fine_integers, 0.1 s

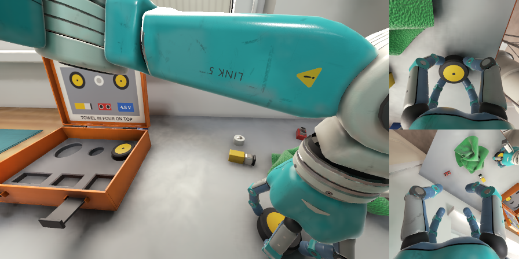R 524 -246 388, 0 0 -100, 0 100 0, 59, tips 0 -36 123, 36 0 123, 0 36 123, -36 0 123. L 276 -91 24, 2 0 -100, -59 -80 -1, 49, tips 0 31 123, 32 0 123, 0 -32 123, -31 0 123. Base. Head 12 33. Camera 165 19 258, 82 18 -55, 21 -98 0
52394,-24554,38819,16,-31384,-13,5942,0,-3648,12313,3634,0,12312,0,3634,12312,-3634,0,12312,27622,-9109,2358,-29804,9805,-232,4915,0,3064,12261,3153,0,12252,0,-3191,12280,-3110,0,12261,0,0,0,2161,5755

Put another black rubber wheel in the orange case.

52399,-24549,38817,15,-31384,-13,5983,0,-3673,12318,3723,0,12358,0,3723,12357,-3723,0,12358,27598,-9077,2851,-29804,9807,-232,3472,0,802,11323,-10,0,10729,0,77,10735,51,0,10729,2,0,0,2161,5751
